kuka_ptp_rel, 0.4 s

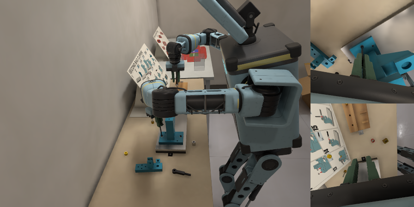R joints 99 72 -86 123 -90 92 -39, 368 -339 221, 0 0 -100, -100 0 0, 21. L joints 106 11 -109 88 -82 73 -148, 438 10 134, -6 1 -100, -69 -72 3, 5. Torso joints 500. Base. Camera 244 966 851, 18 -84 -52, -98 -14 -11

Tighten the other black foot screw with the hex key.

L: PTP_REL {A1 0.79, A2 0.24, A3 0.28, A4 0.41, A5 0.64, A6 0.39, A7 11.99}
L: GRIP(0.3)
